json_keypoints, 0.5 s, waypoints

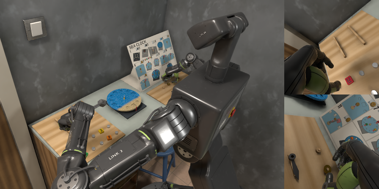R 417 -448 26, 4 3 -100, 80 60 5, 18, tips 17 24 106, 17 71 108, 6 44 74, -10 40 66, -22 39 60. L 433 295 117, 0 -1 -100, -100 6 0, 21, tips 15 -22 125, 15 -71 126, 7 -44 74, -10 -40 66, -22 -39 59. Base. Camera -164 679 864, 45 -65 -61, -77 -63 9
{"right": {"points": [412.3, -451.8, 146.0, 401.9, -459.1, 25.2, 432.4, -436.2, 27.2], "thumb": [17.3, 23.9, 106.5], "index": [16.9, 70.7, 107.9], "middle": [6.3, 43.6, 74.3], "ring": [-10.1, 40.1, 66.2], "little": [-21.5, 38.9, 60.0]}, "left": {"points": [433.2, 295.6, 237.3, 413.1, 295.8, 117.3, 453.6, 293.4, 117.3], "thumb": [15.0, -22.0, 124.6], "index": [14.8, -71.5, 125.6], "middle": [6.7, -43.6, 74.0], "ring": [-9.9, -40.5, 66.0], "little": [-21.6, -39.5, 59.1]}, "base": [0.0, 0.0, 0.000]}

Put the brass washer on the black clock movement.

{"right": {"points": [412.9, -453.0, 130.6, 402.4, -460.3, 9.8, 433.0, -437.3, 11.8], "thumb": [17.3, 23.7, 106.6], "index": [17.1, 70.9, 108.1], "middle": [6.4, 43.6, 74.4], "ring": [-10.1, 39.9, 66.6], "little": [-21.0, 38.9, 60.5]}, "left": {"points": [433.3, 295.8, 237.2, 413.4, 296.0, 117.2, 453.5, 293.5, 117.3], "thumb": [15.2, -22.0, 124.7], "index": [15.4, -71.3, 125.2], "ring": [-9.9, -40.6, 66.0], "little": [-21.5, -39.5, 59.1]}}
